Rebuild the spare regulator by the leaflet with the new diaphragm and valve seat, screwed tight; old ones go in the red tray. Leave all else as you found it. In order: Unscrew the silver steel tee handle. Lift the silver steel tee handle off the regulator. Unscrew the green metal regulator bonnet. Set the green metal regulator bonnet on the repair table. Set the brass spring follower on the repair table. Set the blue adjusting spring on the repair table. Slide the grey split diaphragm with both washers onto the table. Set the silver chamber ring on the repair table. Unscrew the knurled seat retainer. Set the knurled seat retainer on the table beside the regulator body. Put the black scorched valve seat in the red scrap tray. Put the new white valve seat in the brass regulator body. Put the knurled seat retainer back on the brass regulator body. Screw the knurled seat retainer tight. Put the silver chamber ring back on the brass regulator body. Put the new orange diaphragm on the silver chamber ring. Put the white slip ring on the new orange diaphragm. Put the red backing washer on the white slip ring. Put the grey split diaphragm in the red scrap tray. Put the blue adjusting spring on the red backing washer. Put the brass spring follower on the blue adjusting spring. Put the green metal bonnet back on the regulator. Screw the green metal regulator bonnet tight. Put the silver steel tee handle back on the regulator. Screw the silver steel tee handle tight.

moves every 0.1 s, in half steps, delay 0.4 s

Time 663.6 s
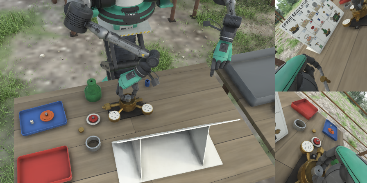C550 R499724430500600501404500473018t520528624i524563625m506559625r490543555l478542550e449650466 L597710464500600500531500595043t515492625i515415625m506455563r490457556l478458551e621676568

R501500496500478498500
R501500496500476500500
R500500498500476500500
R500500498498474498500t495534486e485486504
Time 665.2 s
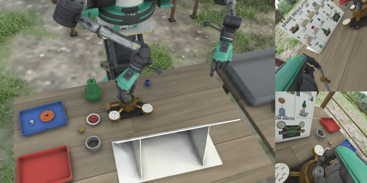C550 R499724429500600500430500429018t511528624i524561625m507561626r490543555l478542550e440645468 L597711464500600500531500595043t515492625i515415625m506455563r490457556l478458551e621676568

R499500504502394498500
R499500504502394498500e402534522
R499500504500394498500
R497500504500400498500i497483493m499482491
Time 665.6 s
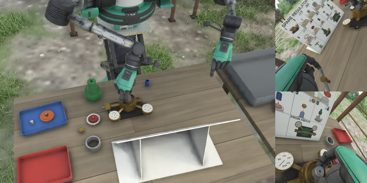C550 R499724428499600500474500404018t512528624i524561625m507561626r490543555l478542550e426643470 L597711464500600500531500595043t515492625i515415625m506455563r490457556l478458551e621676568

R497500506500412500500
R497500504500422500500
R499500504502426498500t505532487i497482493
R499498504502426498500e484562496
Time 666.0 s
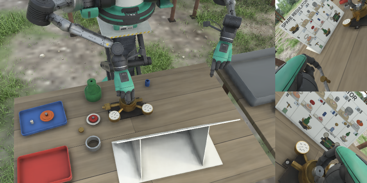C550 R499724428500600500549500413018t513528624i524562625m507561626r490543555l478542550e408650475 L597711464500600500531500595043t515492625i515415625m506455563r490457556l478458551e621676568

R497498504502426498500e494578489
R497498504502418498500t507533486e511578483
R497500504502406500500
R495500503502398500500
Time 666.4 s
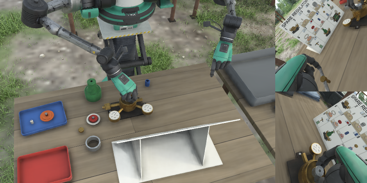C550 R499724428499600499589500454019t513528624i525562625m508562626r490543555l478542550e404657475 L597711464500600500531500595043t515492625i515415625m506455563r490457556l478458551e621676568

R495498503502396500500
R496498501502394500500e594512467
R496498501502394500500
R494498501502424500500t507533487m497480490
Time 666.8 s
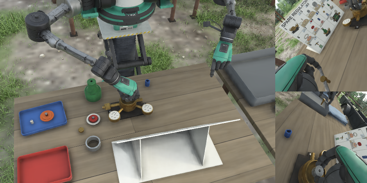C550 R499724428500600499599501516018t514528624i525562625m508562626r490543555l478542550e411670470 L597711464500600500531500595043t515492625i515415625m506455563r490457556l478458551e621677568

Rt507532487m497481490
R494498501500492502500t507531488i496483493m497481491
Rt507533486i495482492m496480490
hold
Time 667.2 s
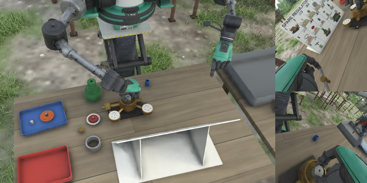C550 R500724429501600500561500579018t514528624i525562625m508562626r490543555l478542550e430672464 L598711464500600500531500595043t515492625i515415625m506455563r490457556l478458551e621676568

Rt506530489i496484494m499483492
R496498499500504502500t501514496i500492498m504493497
R496498499500506502500t498500500i501499500m504503501
R496498499500514500500t498499500i501500500m502503501
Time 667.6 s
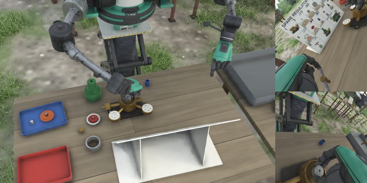C550 R499724429501600500554500584018t515528624i524562625m503560625r490543555l478542550e431672464 L597711464500600500531500595043t515492625i515415625m506455563r490457556l478458551e621676568

R496498501500522500500t498499499i501501499m501503500
R496500501500552500500t499498500m501502500e446492512
R496500499500590500500t500496500i501503500m501503500
R498498502500612500500t500495500i499507500m500508499r500498504l501498504
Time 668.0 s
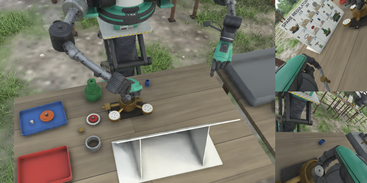C550 R499724429500600500557500582021t516527624i524564626m505562626r490543555l478542550e430672464 L598711464500600500531500595043t515492625i515415625m506455563r490457556l478458551e621676568

R498500502500616498500t500498500i499507500m500507498l500499503e407478539
R500498502501606496500i499503500m500504499r500498507l501498505e428464536
R502496502501592496500i499499500m499500500r500499504
R502498502500584498500t501501500m500498500l500500502e475464519
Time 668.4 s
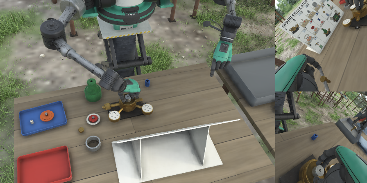C550 R499724428499600499589501546028t515524624i525567625m507567626r490543556l478542551e414671469 L597711464500600500531500595043t515492625i515415625m506455563r490457556l478458551e621676568

R502498502500580498500r500500502l500500502
R502498502500578500500m500499500e501464504
R500500502500580500500r500500502
R500498502498586500500r500500502l501500502
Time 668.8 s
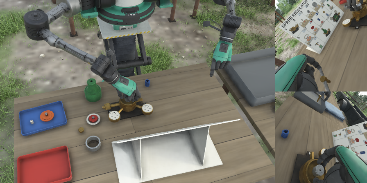C550 R499724428499600500597501474034t515522624i524571625m506572625r490541562l478539556e403663475 L597711464500600500531500595043t515492625i515415625m506455563r490457556l478458551e621676568

R500498500500596500500e541482480
R502500500500604502500
R502500500500612502500e586484464
R500498500500618502500
